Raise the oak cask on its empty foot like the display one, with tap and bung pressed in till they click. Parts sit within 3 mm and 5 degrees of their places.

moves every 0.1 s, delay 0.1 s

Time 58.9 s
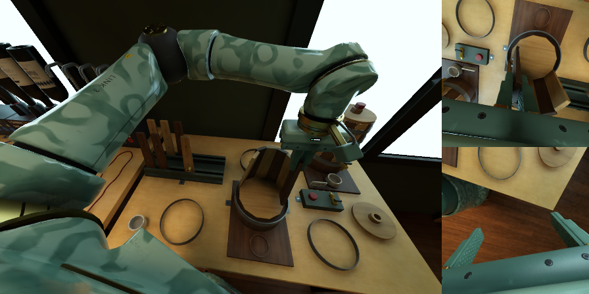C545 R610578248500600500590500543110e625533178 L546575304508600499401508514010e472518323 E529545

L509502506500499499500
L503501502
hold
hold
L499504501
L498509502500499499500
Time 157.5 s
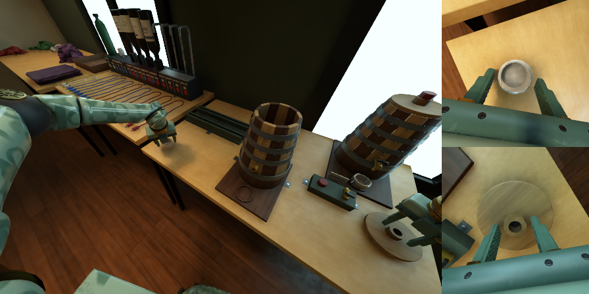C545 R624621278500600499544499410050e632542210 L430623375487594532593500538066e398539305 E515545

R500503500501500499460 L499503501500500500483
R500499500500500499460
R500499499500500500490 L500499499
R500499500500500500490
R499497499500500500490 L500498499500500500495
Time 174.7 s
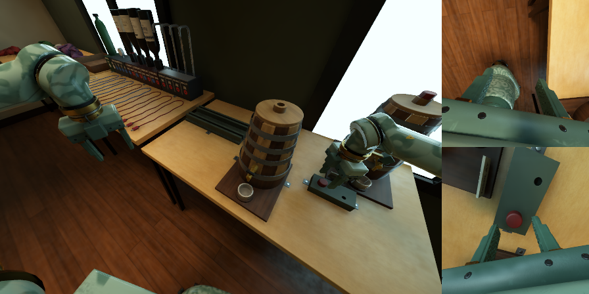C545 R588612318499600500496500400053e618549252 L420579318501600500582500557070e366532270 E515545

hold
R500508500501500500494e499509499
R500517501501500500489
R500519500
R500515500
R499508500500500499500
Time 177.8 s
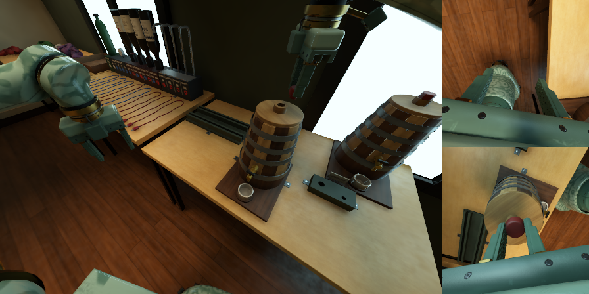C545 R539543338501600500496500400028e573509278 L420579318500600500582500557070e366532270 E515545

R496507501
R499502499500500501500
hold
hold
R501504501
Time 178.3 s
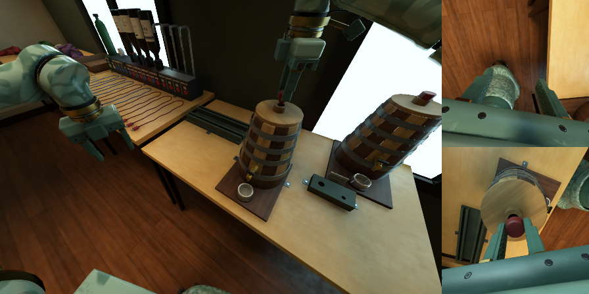C545 R536545338500600500496500400028e573510278 L420579318501600500582500557070e366532270 E515545

R501508502
R501509502
R500507500
R500503499
hold
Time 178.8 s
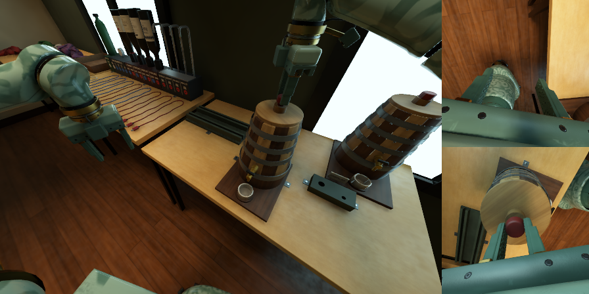C545 R537549339500600500496500400028e573512279 L420579318501600500582500557070e366532270 E515545

hold
R500505499
R500509499
R501512500
R501513500
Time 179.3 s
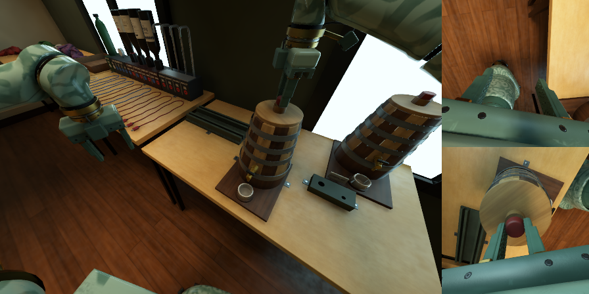C545 R537550339500600501496501400028e574513280 L420579318501600500582500557070e366532270 E515545

R501516500
R501517500
R500515500
hold
hold
R500512500
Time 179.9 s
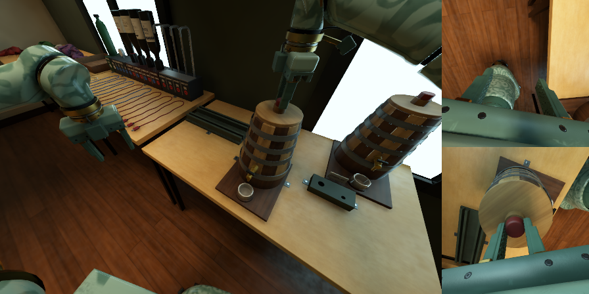C545 R537551339500600501496501400028e575514280 L420579318501600500582500557070e366532271 E515545

R500509499
R500506499
R499504499
R499501498
R499499498 L500499500
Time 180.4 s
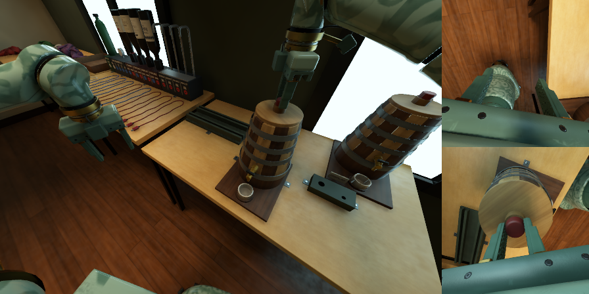C545 R536551339500600501496501400028e575514279 L420579318501600500582500557070e366532270 E515545

hold
hold
hold
R500499499
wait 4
R499498499
hold
R500499499
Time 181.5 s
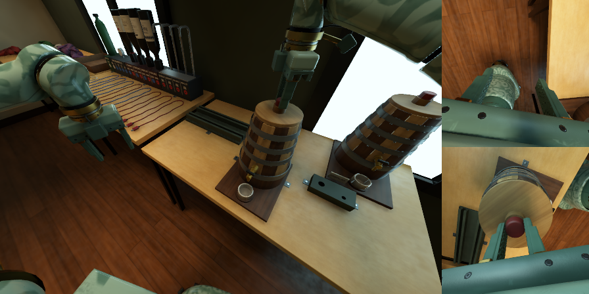C545 R536550338500600500496500400028e574513279 L420579318501600500582500557070e366532270 E515545

hold
hold
R501500500
R501501500
R500501500
hold
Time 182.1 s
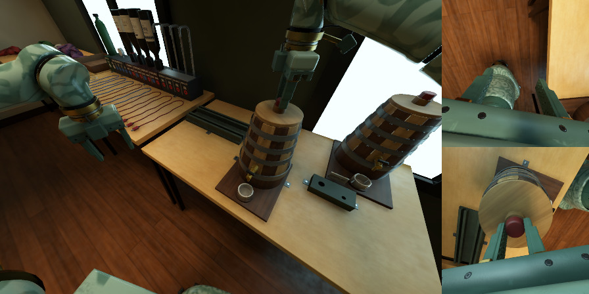C545 R536551339500600501496500400028e575514279 L420579318501600500582500557070e366532270 E515545

hold
R500501499499500500516
hold
hold
R500500500500500501500
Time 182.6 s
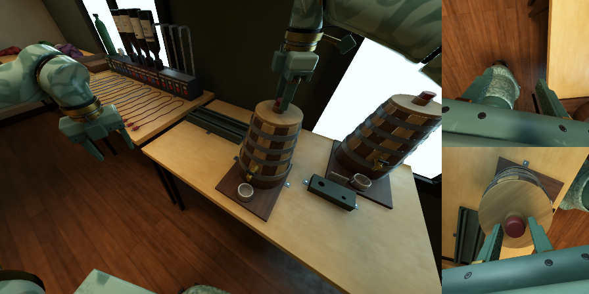C545 R536551339500600500496500400044e574514279 L420579318501600500582500557070e366532270 E515545

R500494499500500501505
R500483499
R506477493500500500503
R517478482
R529488470
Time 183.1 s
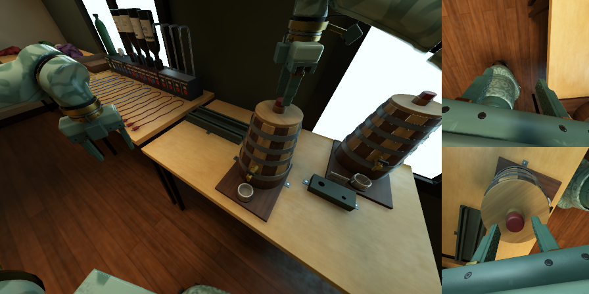C545 R538545337499600500496500400052e578509276 L420579318501600500582500557070e366532270 E515545

R537498461
R541506456
R542509454e556514468
R542510453
R541510453
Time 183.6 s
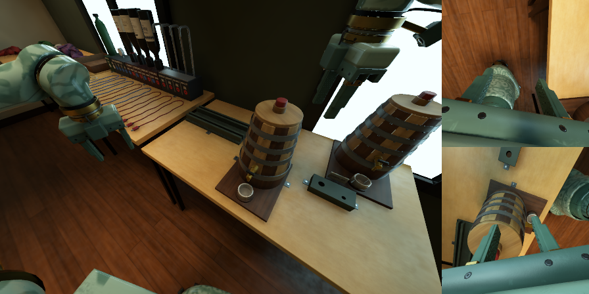C545 R560546314499600501496501400052e605513261 L420579318501600500582500557070e366532270 E515545

R540510452499500499500
R539510452
R538510451
R536510450
R537512450
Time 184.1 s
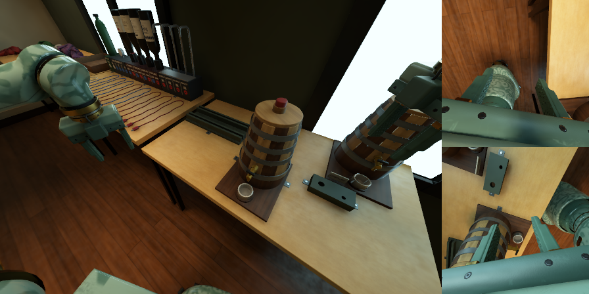C545 R578550292500600501496501400052e625519236 L420579318501600500582500557070e366532270 E515545

R538515453
R536516459
R533514465
R526510473
R518507482
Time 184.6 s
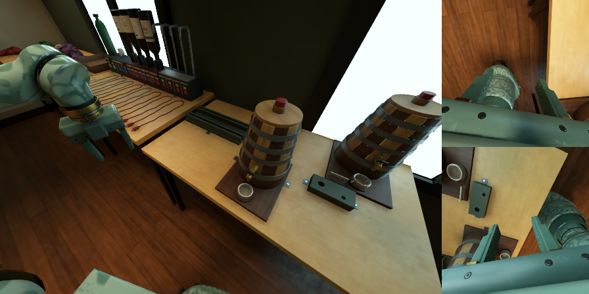C545 R597558271499600501496501400052e632528210 L420579318501600500582500557070e366532270 E515545

R510503490
R504501496
hold
hold
hold
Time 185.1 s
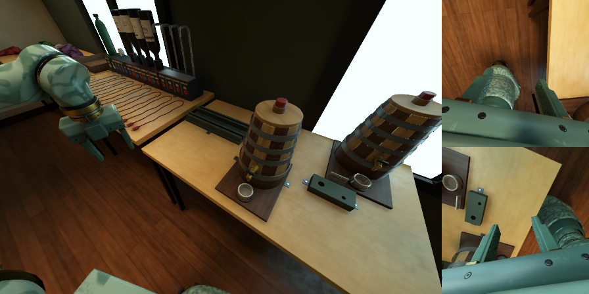C545 R601559267500600500496500400052e632529207 L420579318501600500582500557070e366532270 E515545

hold
hold
hold
hold
hold
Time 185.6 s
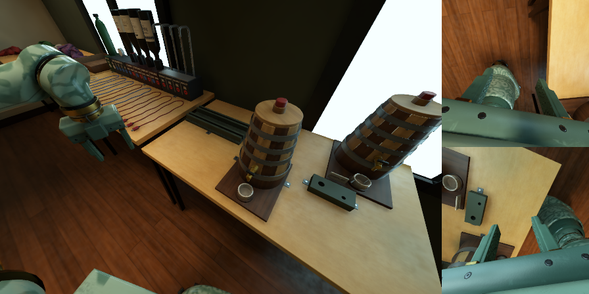C545 R601559267500600500496500400052e632529207 L420579318501600500582500557070e366532270 E515545

hold
hold
hold
hold
hold
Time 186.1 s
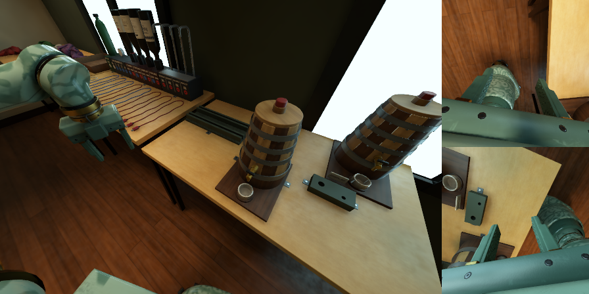C545 R601559267500600500496500400052e632529207 L420579318501600500582500557070e366532270 E515545

done
